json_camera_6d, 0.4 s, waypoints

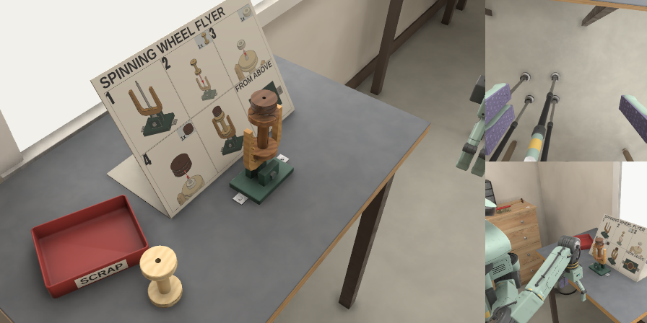R 428 -23 886, 1 70 72, 56 -60 58, 120. Base. Camera 763, -1 -70 -72
{"arm": {"position": [0.428, -0.023, 0.886], "rotation": [-0.830, -0.394, 0.395, 0.558, -0.598, 0.576], "gripper": 0.120}, "base": [0.000, 0.000, 0.000]}

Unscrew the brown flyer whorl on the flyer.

{"arm": {"position": [0.335, -0.066, 0.861], "rotation": [-0.542, -0.606, 0.583, 0.840, -0.363, 0.403], "gripper": 0.120}, "base": [0.000, 0.000, 0.000]}
